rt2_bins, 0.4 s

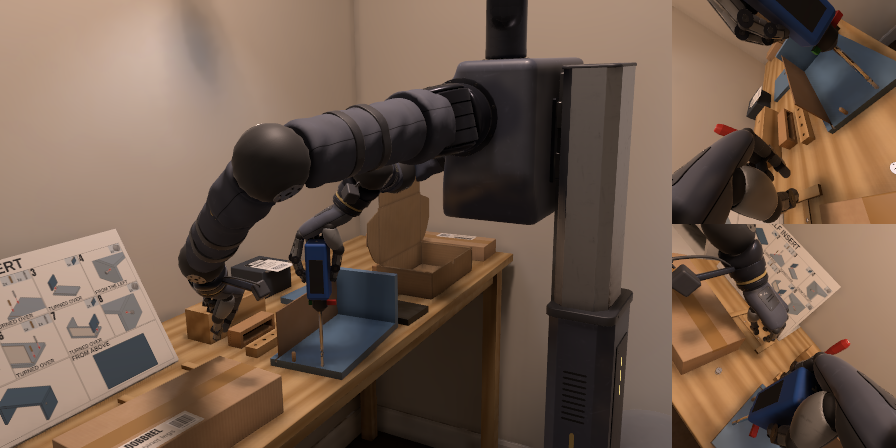R 320 218 199, -1 1 -100, 93 36 0, 35, tips 13 21 124, 24 71 125, 7 72 125, -10 43 56, -22 42 51. L 451 349 108, 34 -3 -94, -29 95 -13, 6, tips 14 -32 125, 15 -62 126, 7 -43 74, -10 -40 66, -22 -39 59. Base. Camera -384 1145 569, 56 -79 -23, -82 -57 -4

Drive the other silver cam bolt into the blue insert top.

0 128 128 118 128 128 128 200 128 128 128 128 128 128 128 128 128 128 128 128 128 128 128 128 128 128 128 128 128 241 128 128 128 128 128 128 128 128 128 128 128 128 128 128 128 128 128 128
